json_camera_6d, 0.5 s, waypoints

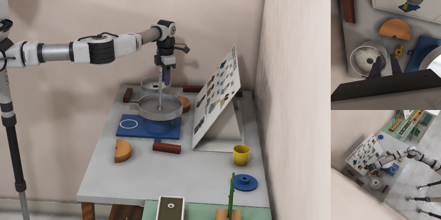R 2 -123 2044, 0 88 48, 33 45 -83, 24. Base. Camera 961, 2 -88 -47
{"arm": {"position": [0.002, -0.123, 2.044], "rotation": [0.945, -0.156, 0.289, 0.329, 0.450, -0.831], "gripper": 0.024}, "base": [0.000, 0.000, 0.000]}

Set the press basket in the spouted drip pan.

{"arm": {"position": [-0.021, -0.090, 2.056], "rotation": [0.944, -0.156, 0.290, 0.329, 0.450, -0.831], "gripper": 0.024}, "base": [0.000, 0.000, 0.000]}
